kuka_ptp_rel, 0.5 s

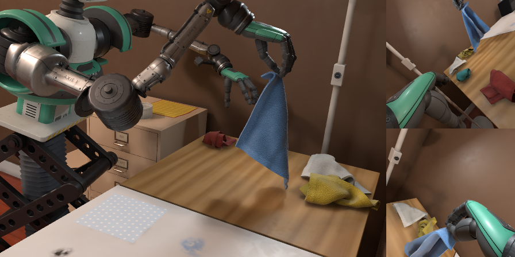R joints 85 17 -42 92 30 -89 34, 662 -42 496, 31 5 -95, 93 17 32, 0, tips 15 49 121, 21 55 125, 4 54 124, -13 51 122, -28 52 110. L joints 46 97 -48 107 139 -27 -55, 524 365 297, 27 -22 -94, -78 52 -35, 96, tips 15 12 123, 21 -104 125, 4 -106 125, -13 -106 122, -27 -100 105. Torso joints 165. Base. Camera 694 -1023 670, -22 92 -33, 97 25 7

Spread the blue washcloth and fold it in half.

R: PTP_REL {A1 2.76, A2 -1.13, A3 0.84, A4 -1.84, A5 0.90, A6 -1.58, A7 -0.92}
L: PTP_REL {A1 -0.73, A2 -6.06, A3 3.81, A4 1.50, A5 -2.40, A6 1.83, A7 18.26}
L: GRIP(60.4)
L: SET_thumb({thumb_x 0.0, thumb_y -21.3, thumb_z 0.3})
L: SET_index({index_x -0.2, index_y 16.3, index_z -0.4})
L: SET_middle({middle_x 0.1, middle_y 20.9, middle_z 0.0})
L: SET_ring({ring_x 0.1, ring_y 20.5, ring_z 0.0})
L: SET_little({little_x 1.0, little_y 20.4, little_z 3.0})
